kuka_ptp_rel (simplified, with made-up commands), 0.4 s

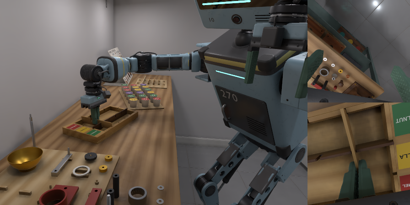R joints 116 35 -88 65 -91 88 -98, 637 -279 40, -3 4 -100, 78 63 0, 3. L joints 18 127 42 114 132 -94 44, 385 311 327, 0 0 -100, 0 100 0, 110. Torso joints 340. Base. Camera 813 594 421, -44 -84 -31, -89 45 5

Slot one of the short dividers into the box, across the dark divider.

R: PTP_REL {A1 -0.09, A2 0.34, A3 -0.72, A4 1.62, A5 -1.15, A6 -0.97, A7 1.03}
R: GRIP(0.0)
L: PTP_REL {A1 -0.12, A2 -0.05, A3 -0.08, A4 0.14, A5 -0.10, A6 0.15, A7 0.04}
SET_torso({t1 1.2})
